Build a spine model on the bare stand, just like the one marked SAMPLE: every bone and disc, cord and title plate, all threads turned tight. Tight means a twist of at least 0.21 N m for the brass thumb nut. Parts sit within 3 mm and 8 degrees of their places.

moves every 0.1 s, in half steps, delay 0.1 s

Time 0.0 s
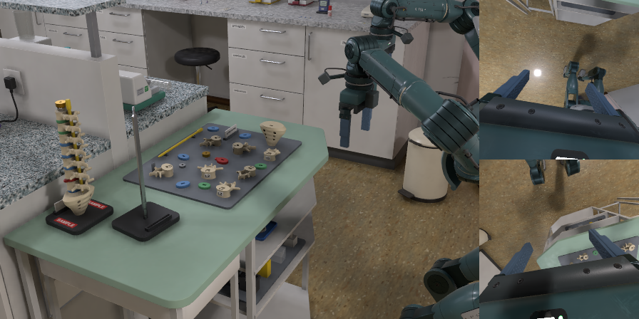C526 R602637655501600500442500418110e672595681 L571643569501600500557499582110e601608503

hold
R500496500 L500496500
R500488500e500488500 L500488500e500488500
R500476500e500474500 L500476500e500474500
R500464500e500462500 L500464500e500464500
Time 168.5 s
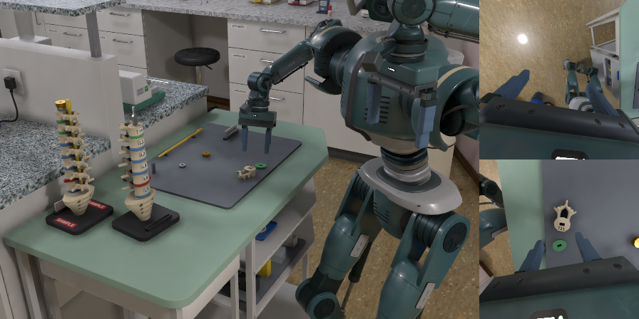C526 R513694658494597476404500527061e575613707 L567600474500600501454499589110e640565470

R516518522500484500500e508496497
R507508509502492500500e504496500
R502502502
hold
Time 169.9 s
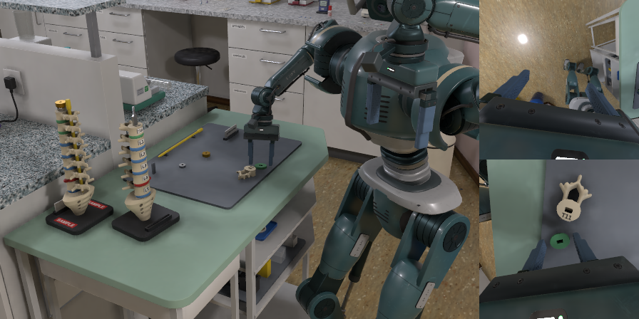C526 R516707662496597476401500517053e573614707 L567600474500600501454499589110e640565470

hold
hold
R500500500500500500484
hold
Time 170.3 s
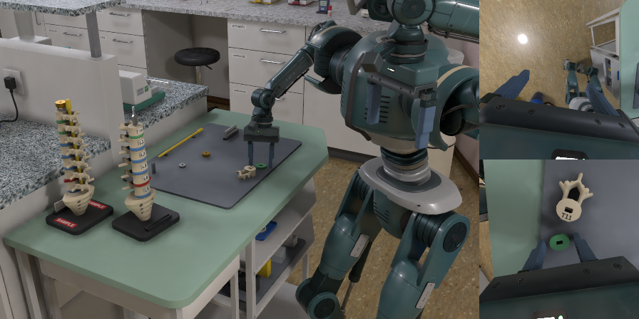C526 R516708662496597476401500517053e573614707 L567600474500600501454499589110e640564470

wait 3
R500500500500500500497
hold
hold
R500482500
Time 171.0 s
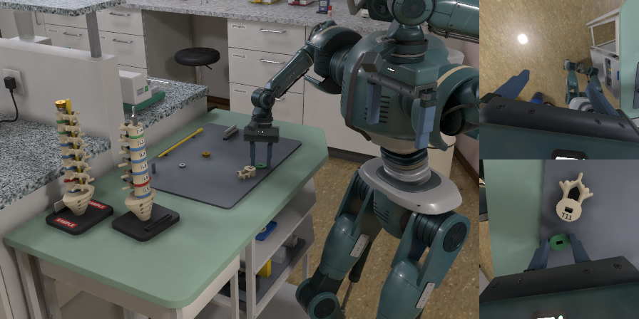C526 R516708662496597476401500517040e573614707 L567600473500600501454499589110e640564470

R496460496500502500500
R488442486500512500500e518492498
R475428471498524500500e512498499
R461420455500536500500e490510501
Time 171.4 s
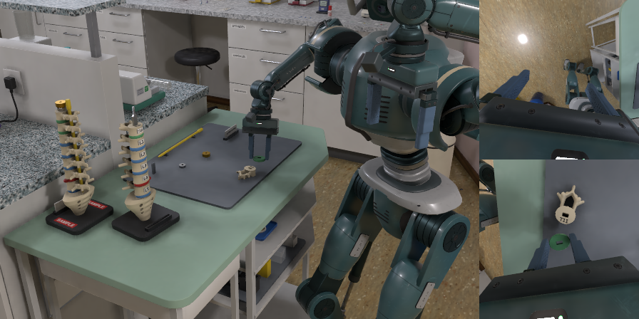C526 R514699660494597477403500523040e575612707 L567600473500600501454499589110e640565470

R449414442500544498500e459514505
R441412437500550500500e439514507
R443412437500552500500e419510503
R443410435500554500500e402508498
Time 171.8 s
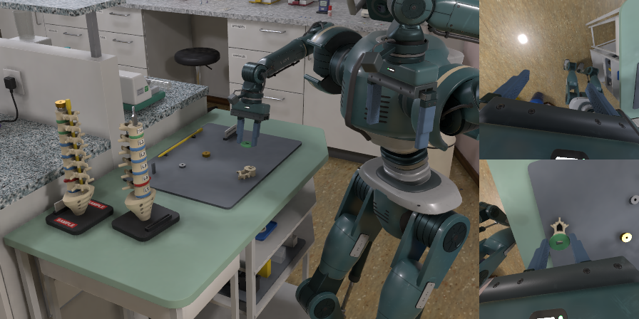C526 R503680647487597480416499554040e568615707 L567600474500600501454499589110e640564470

R443412435498552500500
R439410434498552500500
R439412434500552500500
R440418432500552500500
